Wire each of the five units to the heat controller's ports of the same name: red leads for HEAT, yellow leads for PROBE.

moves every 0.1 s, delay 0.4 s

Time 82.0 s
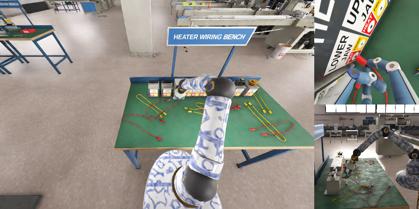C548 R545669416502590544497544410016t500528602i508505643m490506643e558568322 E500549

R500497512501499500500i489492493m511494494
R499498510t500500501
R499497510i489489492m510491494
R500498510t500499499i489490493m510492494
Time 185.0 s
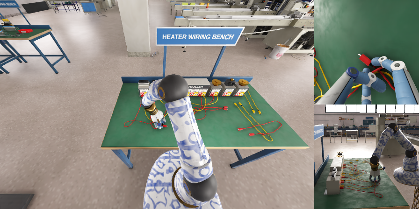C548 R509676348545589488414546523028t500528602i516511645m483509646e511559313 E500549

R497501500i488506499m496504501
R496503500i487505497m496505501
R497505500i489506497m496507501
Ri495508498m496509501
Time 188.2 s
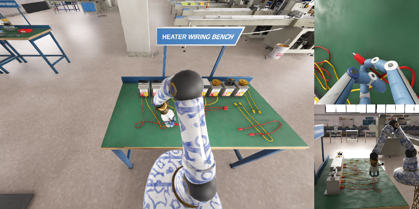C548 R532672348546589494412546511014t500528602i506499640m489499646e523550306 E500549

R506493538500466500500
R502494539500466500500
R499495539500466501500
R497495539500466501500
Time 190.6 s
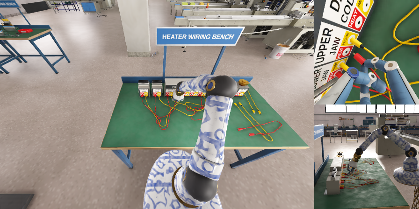C548 R541669411503590544495544411014t500528602i506499640m489499646e557565320 E500549

R500500506500498500500
R500500505
R500500504
R500500503t500500499
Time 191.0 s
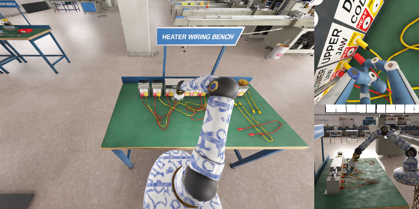C548 R541669414500589545502545411014t500528602i506499640m489499646e559568321 E500549

Rm508498497
R500500502t500500501
Rt500500501
Rt500500498i492496494m509497497
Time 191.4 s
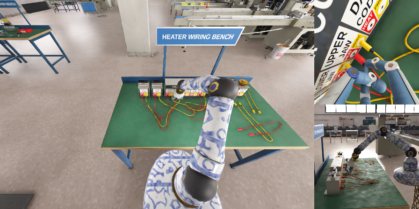C548 R541669415499589545503545411014t500528602i506501640m489500646e560569322 E500549

Rt500499497
R500499504
R500498506501502500500
R500497508
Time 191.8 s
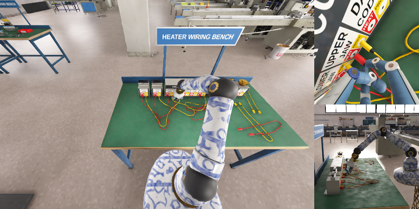C548 R541669416499589545503545411014t500528602i506501640m489501646e560569322 E500549

R499496509500502500500
R499497510500502500500
R500498511t500501502
R500497510
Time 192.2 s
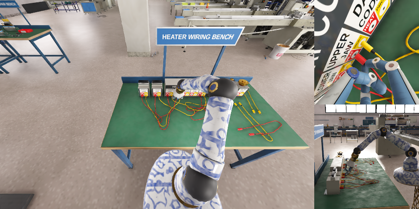C548 R541669417500589545501545411013t500527599i506502641m490502647e559569322 E500549

R500497510m509491495
R499498510t500500499m509487494
R499499509t500499498m509489494
R499500509
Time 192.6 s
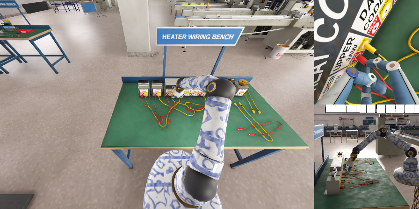C548 R541667419501590545500545410016t500527600i507505641m489507648e559571324 E500549

hold
hold
Rt500501501m506484495
hold
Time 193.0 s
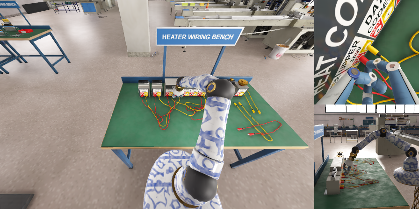C548 R540667421501590545500545410013t500527599i501499636m491513649e559572324 E500549

Rt500501502
R500501501500500500500t500501502
hold
Rt500499499
Rt500499498
Rt500499498
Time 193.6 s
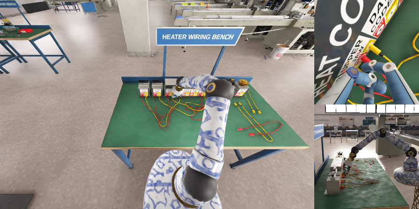C548 R540667421500590545500545410015t500528601i498497635m492514648e559572324 E500549

hold
R502500501
R502500500
R502499499t500500501
R501499499t500501502
R501499498m506490496
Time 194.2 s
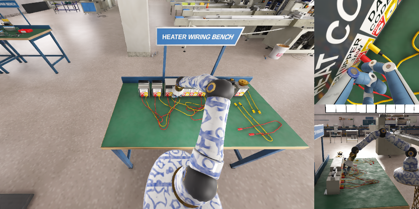C548 R540667420500590544500544410013t500527599i498497635m493511648e559571324 E500549

Rm507493496
Rt500499498m507495497
Rm508496497
Rm508496497
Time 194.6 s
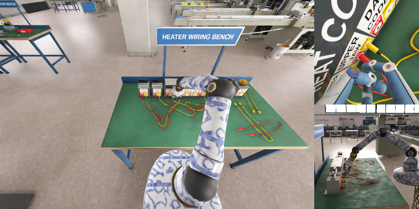C548 R540667419500590544500544410011t500528601i498497635m493506648e559570323 E500549

Rm508496497
R502500500i504505506m494503500
Rt500500501i511508508
Rt500501501i511508508m493502500
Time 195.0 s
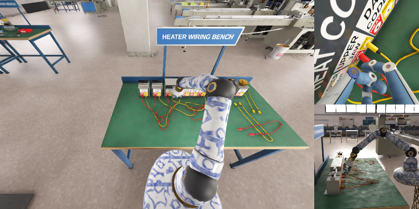C548 R540667418500590544500544410010t500527599i498497634m494506648e559570323 E500549

Rt500501502i512508508m493502500
Rt500501502i512508507m496502500
Ri513508506m498501499
Rt500499498i508505503
Ri502501501
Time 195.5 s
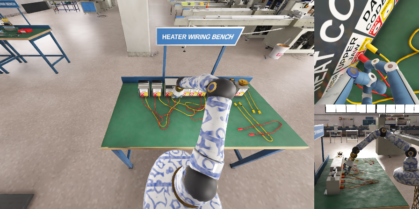C548 R540667418500590545500545410016t500528600i505503641m488508648e559570323 E500549

Ri498499500
Ri497498499
hold
hold
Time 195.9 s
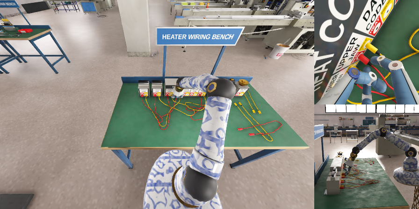C548 R540667418500590545500545410028t500528600i518511647m486509647e559570323 E500549

R500496497t500501501
R500492493t500501502
R500486487
R500483483t500501503
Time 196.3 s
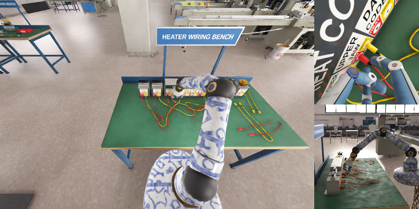C548 R540667418500590545500545410025t500527599i515509647m486509647e559570323 E500549

R500485480t500500502
R500490480t500500501
R500496485
R500500491
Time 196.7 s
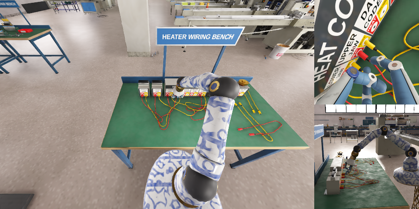C548 R540662414501589545500545411026t500528601i515509647m486509647e559565318 E500549

R500502496
hold
hold
hold
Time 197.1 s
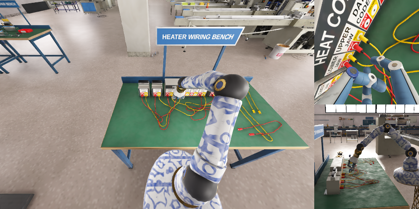C548 R540660407501589545500545411026t500528602i515509647m486509647e559560314 E500549

B500498500
B500494500
R501500499 B500487500
B500479500
B500471500
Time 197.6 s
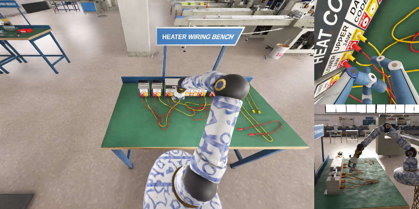C548 R540660407501590545500545410026t500528602i515509647m486509647e559560313 E500549

B500465500
B500460500
B501454501
B501449501
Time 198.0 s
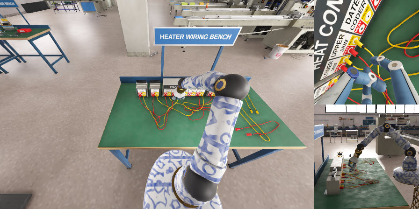C548 R540660407501590545500545410026t500528602i515509647m486509647e559559313 E500549

B500445500
B500442500
B500440500
B501438500
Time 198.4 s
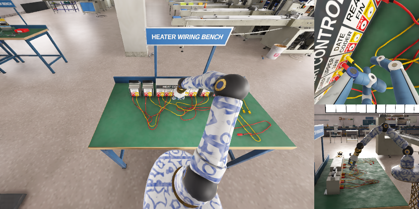C548 R540660407501590545500545410026t500528602i515509647m486509647e559559313 E500549

B500438500
B500438500
B500439500
B501441500
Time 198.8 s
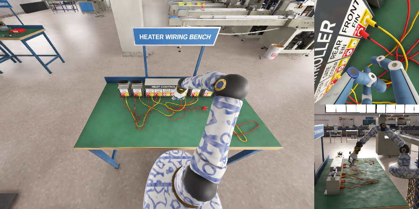C548 R540660407501590545500545410026t500528602i515509647m486509647e559560313 E500549

B501444500
B500449500
B500453501
B500458501
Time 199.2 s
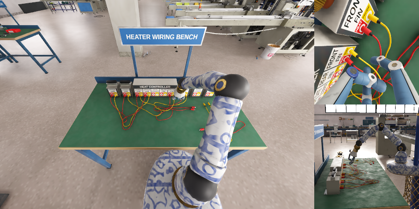C548 R540660407500590545500545410026t500528602i515509647m486509647e559560313 E500549

B500464500
B500471499
B500477500
B500484500
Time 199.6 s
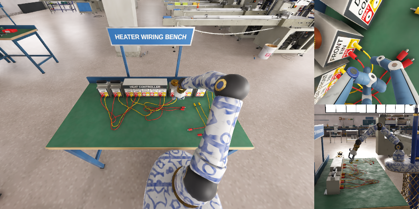C548 R540660407500590545500545410026t500528602i515509647m486509647e559560313 E500549

B500492500
hold
hold
hold
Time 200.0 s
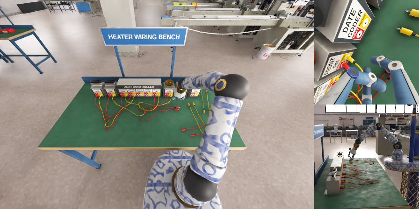C548 R540660407500590545500545410026t500528602i515509647m486509647e558560313 E500549

hold
hold
hold
hold
